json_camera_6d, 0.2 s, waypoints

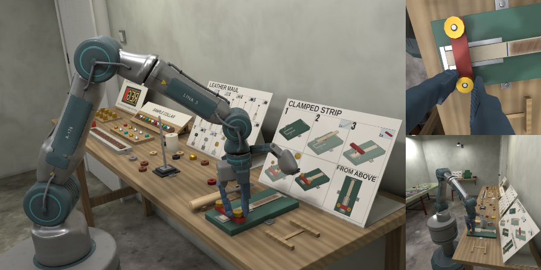R 108 207 1171, 9 95 31, 99 -12 9, 27. Camera 1434, -9 -95 -30
{"arm": {"position": [0.108, 0.207, 1.171], "rotation": [-0.125, -0.298, 0.946, 0.988, -0.124, 0.091], "gripper": 0.027}}

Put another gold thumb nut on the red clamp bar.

{"arm": {"position": [0.107, 0.210, 1.165], "rotation": [0.354, -0.318, 0.879, 0.931, 0.036, -0.362], "gripper": 0.015}}
